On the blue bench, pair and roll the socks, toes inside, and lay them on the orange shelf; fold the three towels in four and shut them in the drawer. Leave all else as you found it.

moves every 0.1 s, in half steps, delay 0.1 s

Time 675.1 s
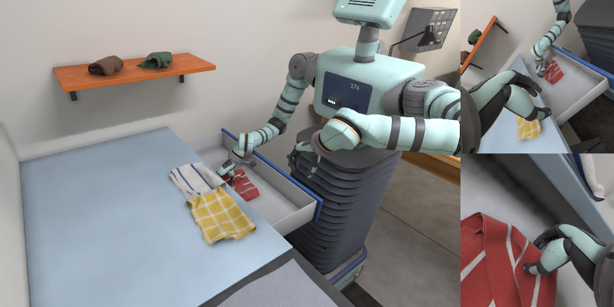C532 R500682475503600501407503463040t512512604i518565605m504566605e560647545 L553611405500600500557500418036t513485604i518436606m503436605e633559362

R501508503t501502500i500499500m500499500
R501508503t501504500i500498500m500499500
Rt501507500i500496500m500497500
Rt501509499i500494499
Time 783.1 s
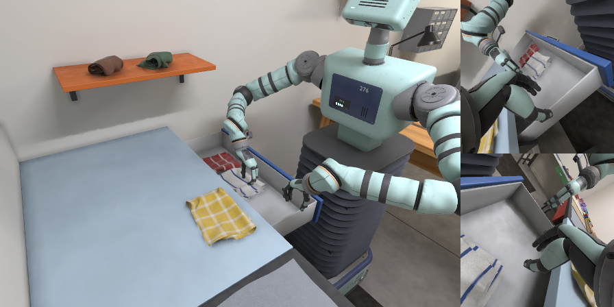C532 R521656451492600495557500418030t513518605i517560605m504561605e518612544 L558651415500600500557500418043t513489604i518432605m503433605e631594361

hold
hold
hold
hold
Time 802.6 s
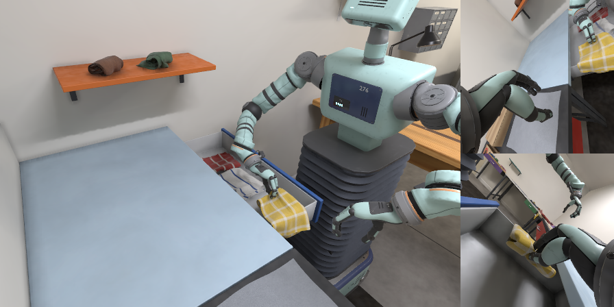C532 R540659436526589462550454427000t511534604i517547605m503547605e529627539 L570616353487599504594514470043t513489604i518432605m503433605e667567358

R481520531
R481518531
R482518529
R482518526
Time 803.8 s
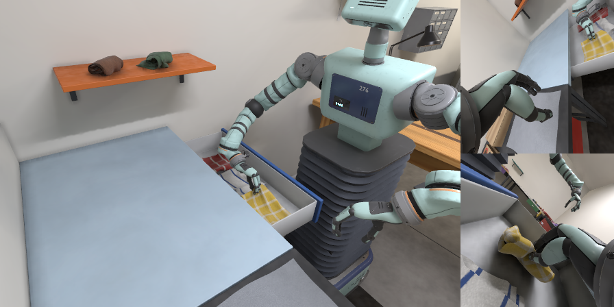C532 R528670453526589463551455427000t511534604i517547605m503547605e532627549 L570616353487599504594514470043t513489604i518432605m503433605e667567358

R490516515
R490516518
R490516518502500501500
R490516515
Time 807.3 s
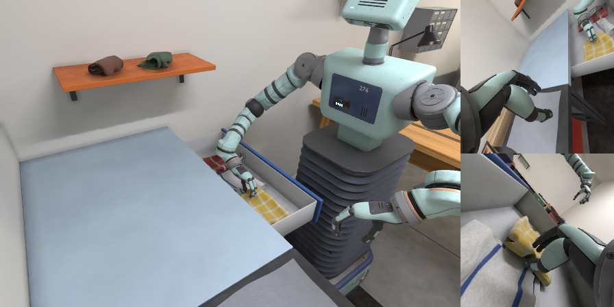C532 R525677458521593469553462424026t512520604i517559605m503559605e532627550 L570616353487599504594514470043t513489604i518432605m503433605e667567358

R495476511m500501500
R495476511t500498500i500501500m500502500
R495478511m500501500
R495476511t500498500i500502500m500502500
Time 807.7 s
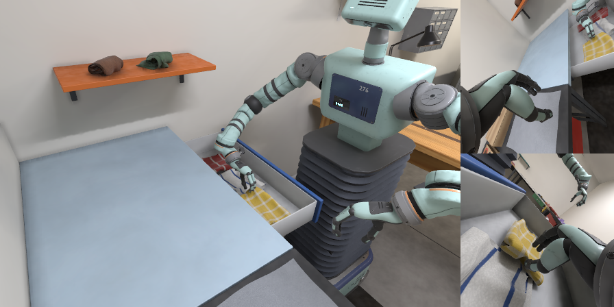C532 R523671461521593469553463424030t512518604i517560605m503560605e531624553 L570616353487599504594514470043t513489604i518432605m503433605e667567358

R493466517500502500500
R491456523t501498500i500502500m500502500
R489454526500502500500
R488454528500504500500t500498500i500502500m500502500
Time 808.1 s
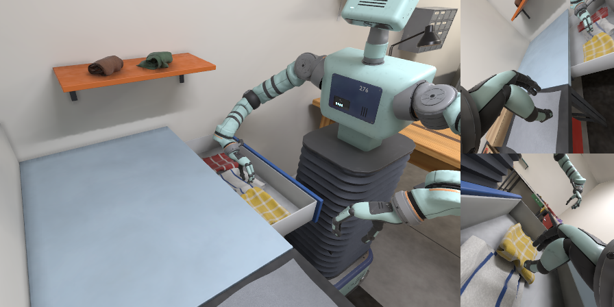C532 R521661466520593469551463423033t513517604i518562605m503562605e529619559 L570616353487599504594514470043t513489604i518432605m503433605e667567358

R489454526
R490458525498502499500
R494474515
hold
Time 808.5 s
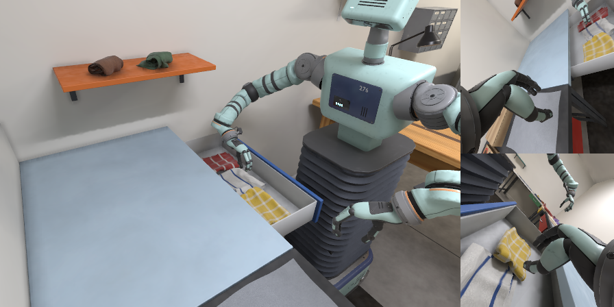C532 R519654470520593468550462422036t513516604i518564605m503564605e528613565 L570616353487599504594514470043t513489604i518432605m503433605e667567358

hold
R502502501
R504504501502500501500t500501500i500498500m500498500
R515516493507500505500t500504500
R525528485512500508500t500502500
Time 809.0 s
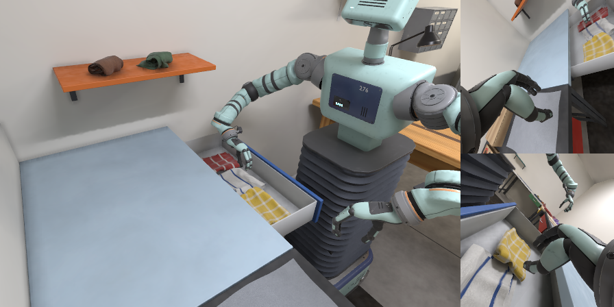C532 R519654470519593469550464422034t513516604i518563605m503563605e528613564 L570616353487599504594514470043t513489604i518432605m503433605e667567358

R531534483515500510500t500502500
R534536482516500509500t501507499i500495499m500497499
R533534481515500510500t500502500i500497500m500497500
R533534481515500510500t500503500m500498500
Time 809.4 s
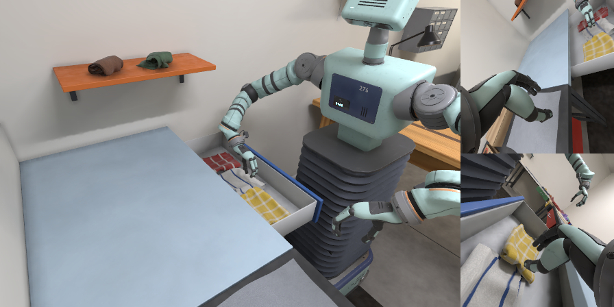C532 R526662466513597480552476418027t513521604i518560605m503561605e526615560 L570616353487599504594514470043t513489604i518432605m503433605e667567358

R533534481515500510500t499499501
R530534484513500509500t500501500
R518532491508500506500t500508498i500495499m500497499
R508530498t500501500i501500500m501500500
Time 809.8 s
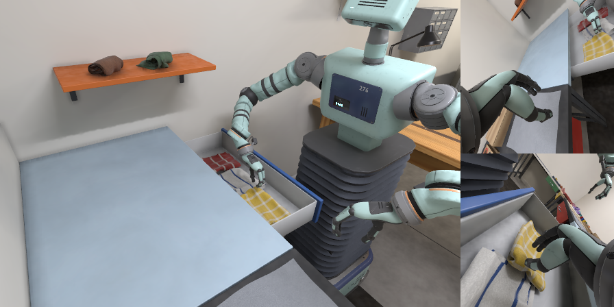C532 R532669462506599490554489416025t513521604i517559605m503559605e526618555 L570616353487599504594514470043t513489604i518432605m503433605e667567358

R504530501t500506499i500496500m500498500
R502530501t500497501i500500501
R502530501t500502500i500498500m500499500
R504528501t500496501i500501500m500499500
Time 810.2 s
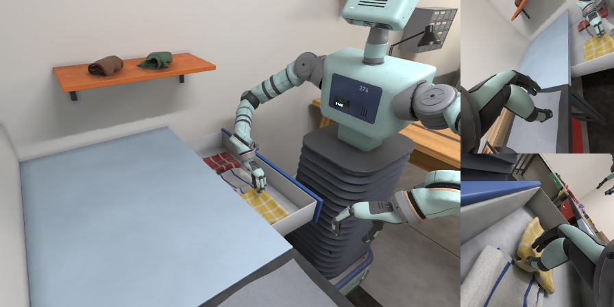C532 R533676462505599491554489416019t513525604i518556605m503557605e528621554 L570616353487599504594514470043t513489604i518432605m503433605e667567358

R502522501
R502518501
R502516501
R501514503
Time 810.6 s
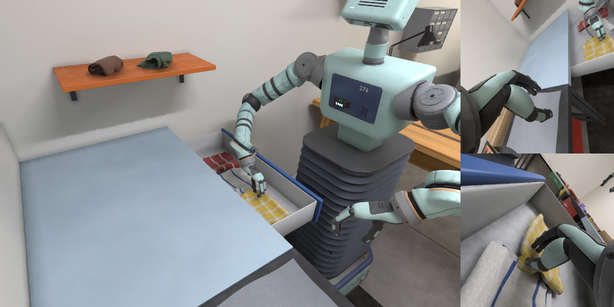C532 R533680462505599491554489416021t513523604i518557605m503557605e529623553 L570616353487599504594514470043t513489604i518432605m503433605e667567358

hold
hold
R500496500
R499484502t500497500
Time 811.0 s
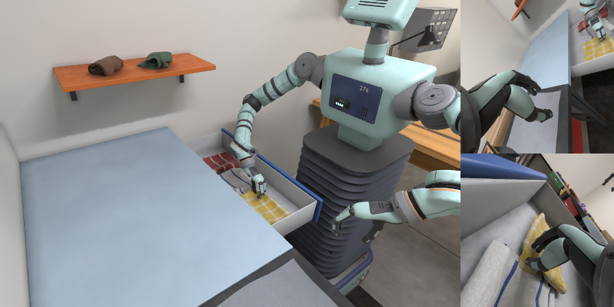C532 R533681462505599491554490416021t513523604i518557605m503557605e529623553 L570616353487599504594514470043t513489604i518432605m503433605e667567358

R501478503t499497500
R502478501t500499500
R502478501
R499474504498502499500t500501500
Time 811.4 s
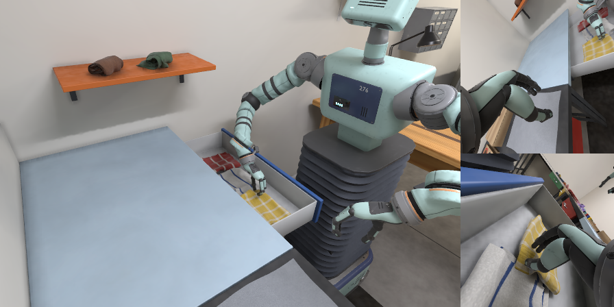C532 R533675462505599491554490416023t513521604i518557605m503557605e528620554 L570616353487599504594514470043t513489604i518432605m503433605e667567358

R491462516495506497500
R486450527492510494500
R484444533490512493500
R483442535489512495500
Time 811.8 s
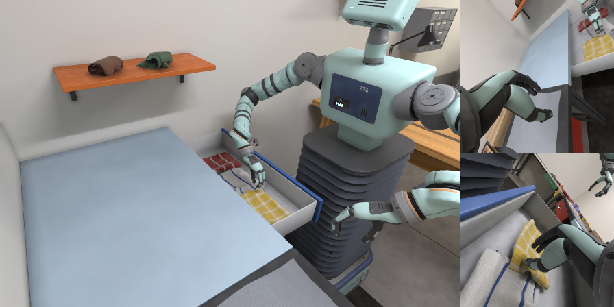C532 R531666466507599486548484414022t513522604i518557605m503557605e527614563 L570616353487599504594514470043t513489604i518432605m503433605e667567358

R483442535489510495500
R484448530490510493500
R490470518493506495500
R498492506
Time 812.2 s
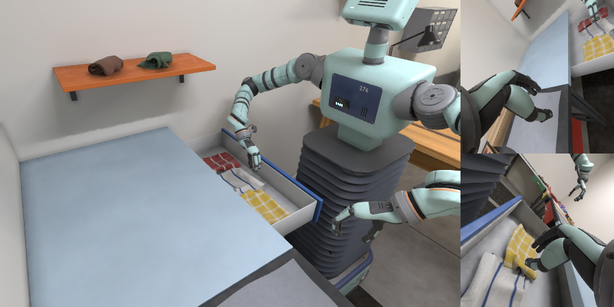C532 R527654472510597478541476412022t513522604i518557605m503557605e528607571 L570616353487599504594514470043t513489604i518432605m503433605e667567358

hold
hold
hold
R506492533494506508500t500502500i500498500m500498500
R513482565491512516500t500505499m500499500
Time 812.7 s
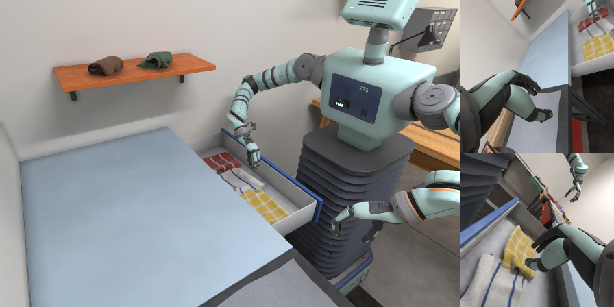C532 R527653475507597476540475412022t513522604i518556605m503556605e530606575 L570616353487599504594514470043t513489604i518432605m503433605e667567358

R516480575490514518500t500501500i500499500m500499500
R516480575489514516500t500502500i500499500
R515480573489512516500t501511497i500493498m500496499
R515484573490512518500t500503500i500496500m500496500
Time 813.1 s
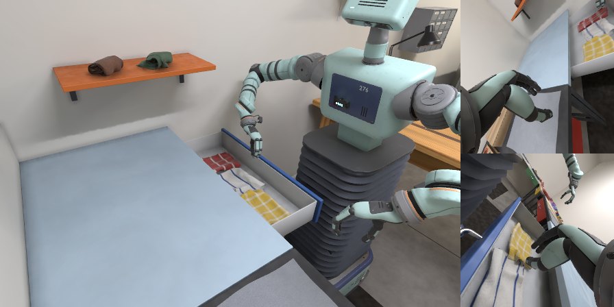C532 R530648490493595469534473410018t513525604i518555605m503555605e542592592 L570616354487599504594514470043t513489604i518432605m503433605e667567358

R518496576491514520500t500502501i500497501m500496501
R520508580491514520500i500499501m500497501
R520514584492516522500t500501501i500496500m500496500
R517516587493518524500t500503499i500497499m500498499
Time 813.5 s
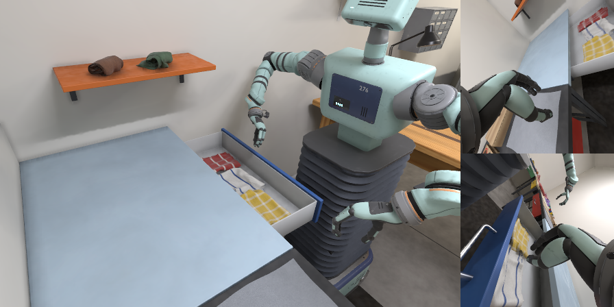C532 R533647506476590464529471409010t513528604i518550605m503551606e566587605 L570616353487599504594514470043t513489604i518432605m503433605e667567358

R519516589493516524500t501513496i499491497m500495498
R518518583492516522500t500504500i500496500m500495500
R511530558494514520500m500496501
R504542532495512518500t500499502i501499501m500497501
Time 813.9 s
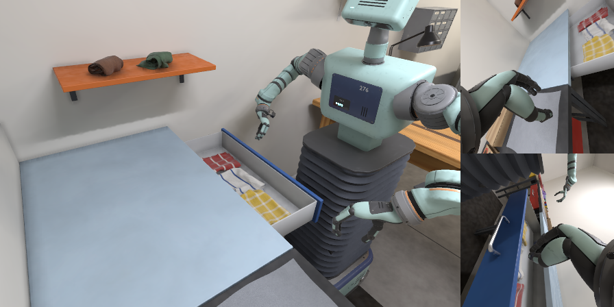C532 R536651524457582463523470407000t513535603i517545605m503545605e601596604 L570616354487599504594514470043t513489604i518432605m503433605e667567358

R502546521496512517500t500502500i500497500m500497500
R501544520497510515500t500505498i500497499m500498499
R501544520496510517500t502517493i499489495m500494497
R502544518494510515500t503526487i498483491m501491495
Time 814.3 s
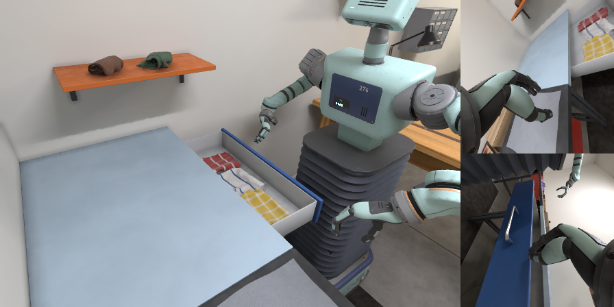C532 R536661530442573464519469407000t513536604i518543605m503542604e615607595 L570616353487599504594514470043t513489604i518432605m503433605e667567358

R499542509496508512500t503519491i498487494m501494497
R496542499499506509500t502508497i498493497m500498499
R492540497497506508500t500498500i499499500m499501501
R492540497497506508500t500497500i498500500m499501501
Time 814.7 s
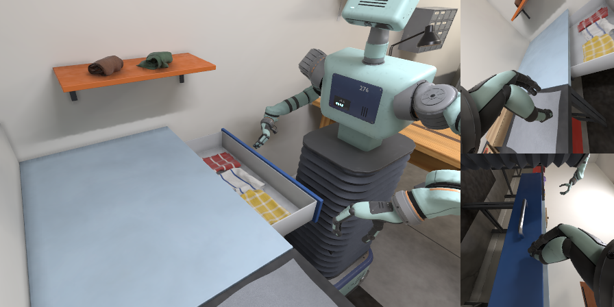C532 R535669530435568465517468407000t512539603i519543605m504541604e620616586 L570616353487599504594514470043t513489604i518432605m503433605e667567358

R492540497497506508500
R494536498498506506500
R497522498
hold
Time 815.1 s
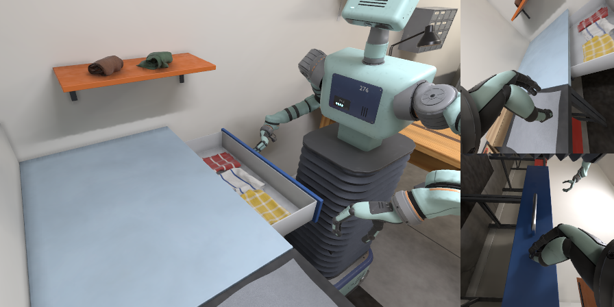C532 R533676529430563467514467407000t512536603i518543605m503541605e621622579 L570616353487599504594514470043t513489604i518432605m503433605e667567358

Rt500501500
hold
R500502500
R494502498
